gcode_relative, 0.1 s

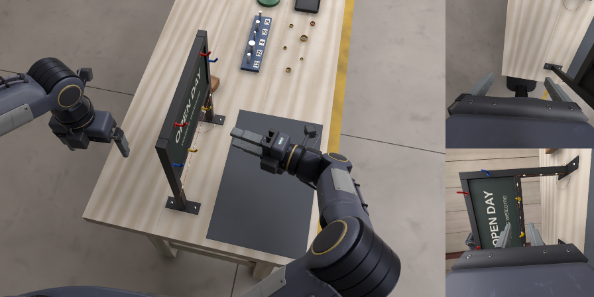R 524 -225 184, 32 94 -11, -2 -11 -99, 35. L 440 70 219, 0 0 -100, 0 -100 0, 110. Camera 104 -269 924, 46 9 -88, 14 -99 -2

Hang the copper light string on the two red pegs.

T1 G91 G1 X3.1 Y-0.3 Z-0.4 A1.9 B0.1 C0.0 S35.0
T2 G91 G1 X0.0 Y-0.3 Z0.0
